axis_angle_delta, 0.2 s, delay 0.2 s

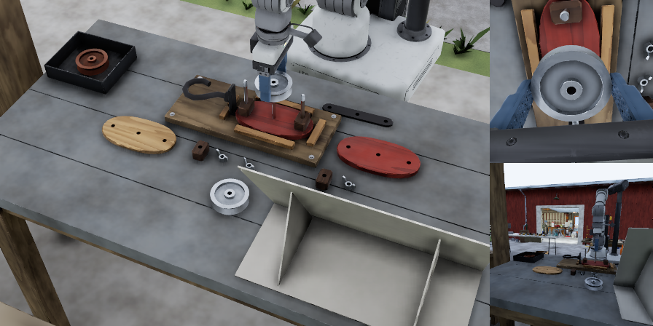R 442 30 955, 0 0 -100, 99 16 0, 79. Base. Camera 1413 615 1932, -56 -39 -73, -53 84 -4

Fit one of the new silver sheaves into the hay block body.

position: 0.0 0.0 -1.2; gripper: 6.7
base: 0.0 0.0 0.0
